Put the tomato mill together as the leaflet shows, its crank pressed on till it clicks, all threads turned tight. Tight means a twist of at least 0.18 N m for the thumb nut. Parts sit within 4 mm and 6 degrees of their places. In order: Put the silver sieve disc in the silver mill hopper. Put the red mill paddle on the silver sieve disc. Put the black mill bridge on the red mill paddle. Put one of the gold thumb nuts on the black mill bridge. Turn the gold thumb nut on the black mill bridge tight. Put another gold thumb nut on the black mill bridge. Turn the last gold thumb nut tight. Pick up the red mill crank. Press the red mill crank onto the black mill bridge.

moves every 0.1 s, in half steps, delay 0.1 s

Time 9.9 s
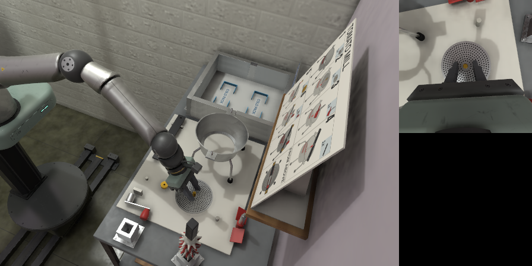C551 R515725358544587477455499411034e420647423

hold
hold
hold
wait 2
R496464502
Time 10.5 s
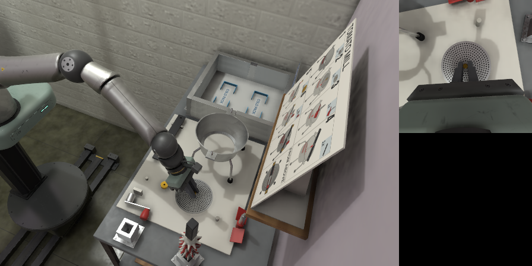C551 R515725358544587477455499411011e420647423

R491426504
R474408511500498500500
R462412518
R457410522500498500500
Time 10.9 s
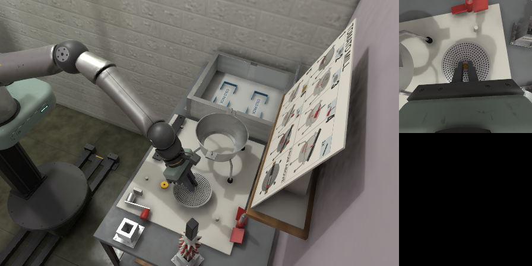C551 R512712359544587477455499411011e417637426

R457410522500498500500
R459412521500498500500
R464416529501496502500
R487434553501490502500
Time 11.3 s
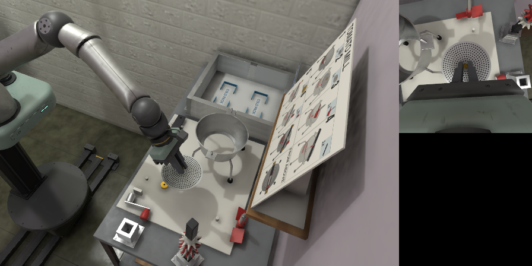C551 R502690365545586478457500410011e406617435

R512458577500486500500
R532480589500484500500
R541492591500484500500
R549502588500484500500
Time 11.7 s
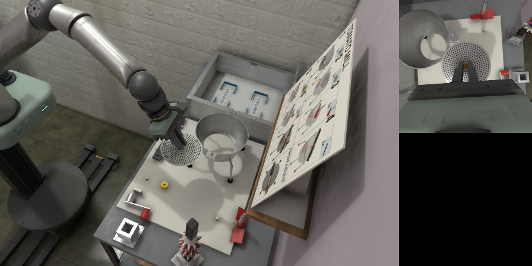C551 R505682382547587483467500406011e404615442

R555500583500484500500
R573500563500488500500
R587500538500492500500
R577502519500494500500
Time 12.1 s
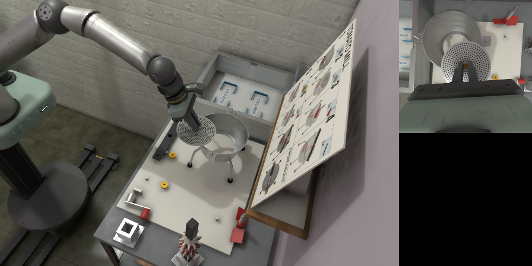C551 R520682398548587488477499403011e411626441

R559498506501496497500
R553496502
R548500502502498499500
R527502502500498500500
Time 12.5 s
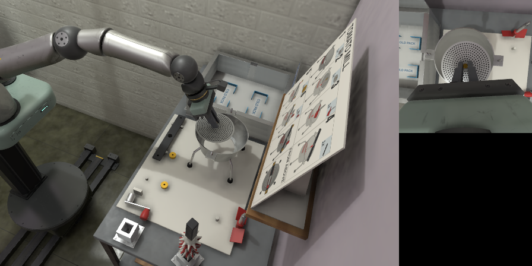C551 R533682400548587489479499402011e419641428

hold
hold
hold
R504540498
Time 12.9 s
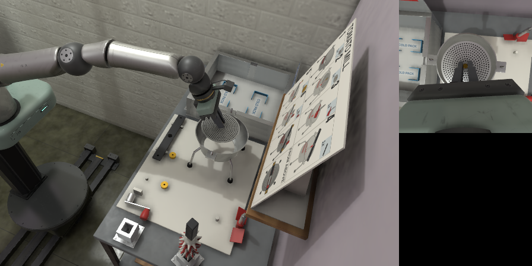C551 R535682400548587490480499402011e419643426

R508578499
R512596497
R507586497
R504556498
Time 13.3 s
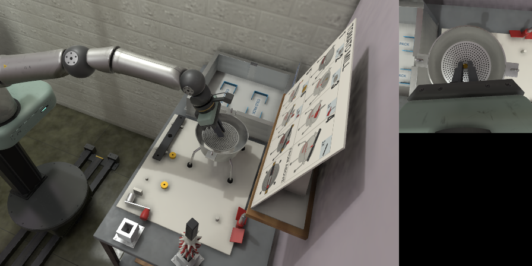C551 R537699400548587490480499402011e421650429

R503526501
R500514500
R500518500
R500514500
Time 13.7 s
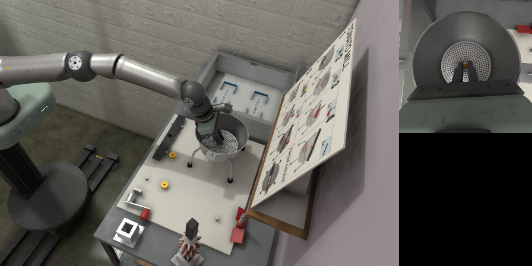C551 R537705400549587490480499402011e421652430

hold
hold
R500502500500500500523
hold
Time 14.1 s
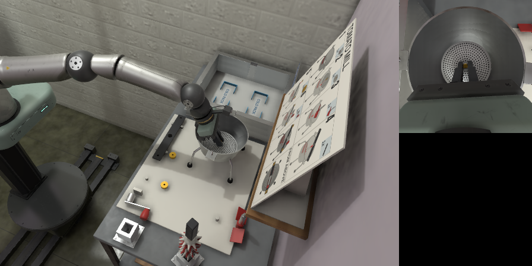C551 R537707400549587490480499402013e421652430

hold
hold
R500492500
R496454500
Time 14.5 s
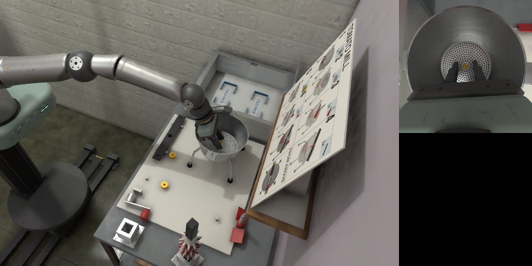C551 R537706400548587490480499402034e421652430

R491412499
R489396494500500496500
R494408479498498490500
R503434449496496480500e479444496
